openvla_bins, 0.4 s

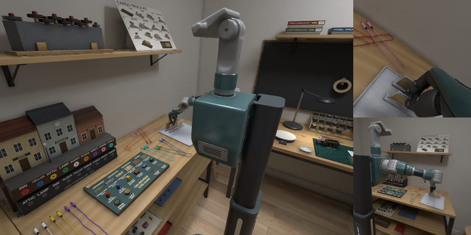R -30 49 1390, -2 91 41, -76 -28 58, 0, tips 15 40 125, 25 52 126, 6 53 125, -10 41 59, -22 40 54. Base. Camera 680, 2 -91 -40

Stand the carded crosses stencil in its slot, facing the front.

128 117 123 128 128 128 0 128 128 128 128 128 128 128 128 128 128 128 128 128 128 128 128 128 128
